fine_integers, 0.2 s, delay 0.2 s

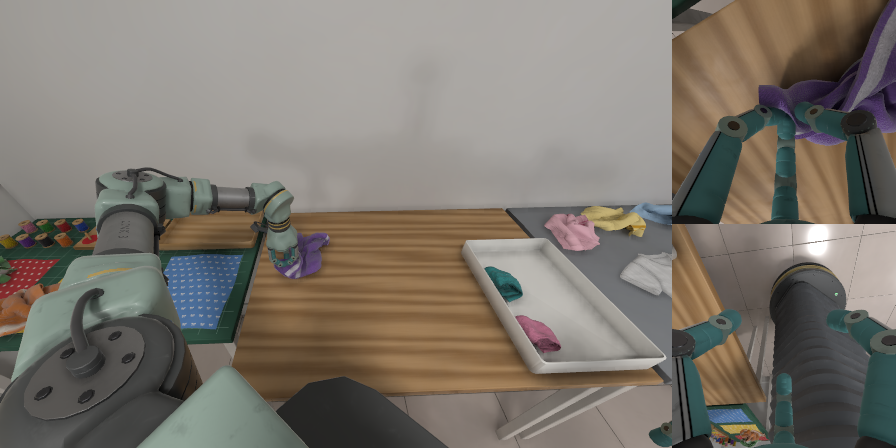R 377 -258 1000, -10 14 -98, -99 -6 10, 89, tips 0 -53 147, 46 26 146, -46 26 147. L 425 501 851, 1 2 -100, 70 71 2, 4, tips 0 20 146, 7 -3 146, -1 2 146. Base. Head 37 39. Camera 93 53 1442, 62 47 -63, 61 -80 0
37666,-25784,100010,-22441,21376,2707,8949,0,-5284,14676,4555,2638,14639,-4572,2631,14682,42478,50055,85145,11915,29010,313,449,0,2042,14578,733,-271,14636,-149,201,14573,0,0,0,6504,6819

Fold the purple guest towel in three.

37678,-25782,99995,-22441,21379,2707,9000,0,-5308,14677,4564,2695,14624,-4582,2688,14668,42561,49485,91103,11788,28932,855,1417,0,526,13875,-1488,851,12995,2037,1128,12898,3,-2,1,6488,6824
